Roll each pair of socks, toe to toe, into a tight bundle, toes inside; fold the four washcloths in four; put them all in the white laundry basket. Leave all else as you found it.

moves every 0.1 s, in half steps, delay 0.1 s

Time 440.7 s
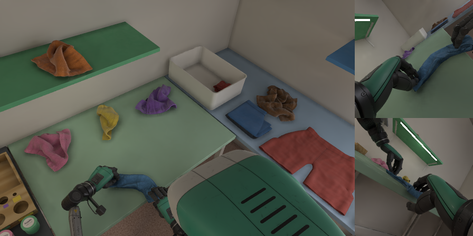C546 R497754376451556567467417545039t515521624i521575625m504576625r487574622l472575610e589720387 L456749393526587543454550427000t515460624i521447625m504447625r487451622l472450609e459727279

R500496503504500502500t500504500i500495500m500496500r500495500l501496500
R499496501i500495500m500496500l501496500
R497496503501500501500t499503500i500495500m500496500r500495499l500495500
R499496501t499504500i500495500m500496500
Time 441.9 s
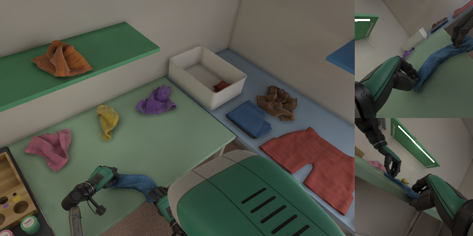C546 R497752377450552569469415542017t515533624i521564626m504566626r487563621l472564610e589721386 L456749393526587543454550427000t515460624i521447625m504447625r487451622l472450609e459727279

Rt501512496i499492497r500496500
R500498500i499493498
R500496500m500498499
R500496500499500499500m500498499
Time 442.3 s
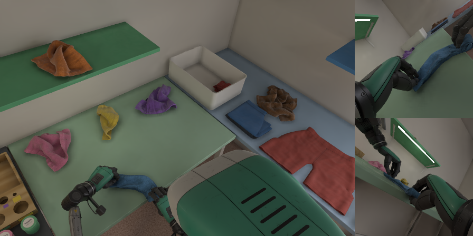C546 R496752377450552569469415542007t516540621i521561625m504563625r487560622l472561610e589721387 L456749393526587543454550427000t515460624i521447625m504447625r487451622l472450609e459727279

R501496501
R501496501
R500496500i500494498r500499500
Rt501504499
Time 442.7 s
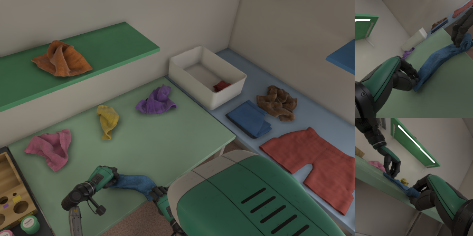C546 R497751377450553569469415542006t516540621i520561625m504563624r487559622l472561610e590720387 L456749393526587543454550427000t515460624i521447625m504447625r487451622l472450609e459727279

Rl500499500
hold
Rm500498500
hold
Rt501505499
Ri500493499r500499500
Rm500498499
Rt501506498r500498500l500499500
Ri499492497m500497499l500498500
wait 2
R499494501488498492500
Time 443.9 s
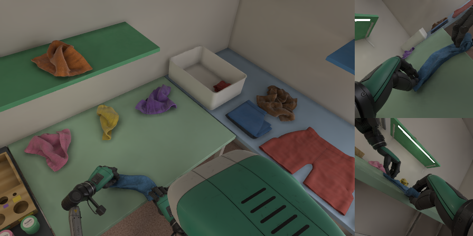C546 R497751377450553569469415542005t516540622i521560625m504561624r487557622l472558610e590720387 L456749393526587543454550427000t515460624i521447625m504447625r487451622l472450609e459727279

R497488503478498485500
R498484504475496482500
R497484503474496481500
R496484504474496481500r500499500
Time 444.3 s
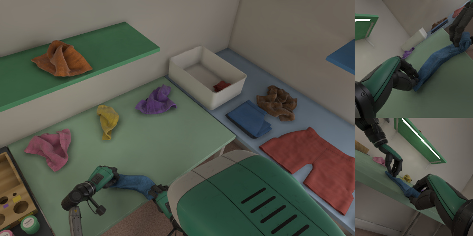C546 R496749377454565561461424552005t516540622i520560625m504561624r487557622l472558610e592718389 L456749393526587543454550427000t515460624i521447625m504447625r487451622l472450609e459727279

R496484504475496482500e504480519
R497486506478496482500e501478518
R496488507478496482500
R493488507478494482500
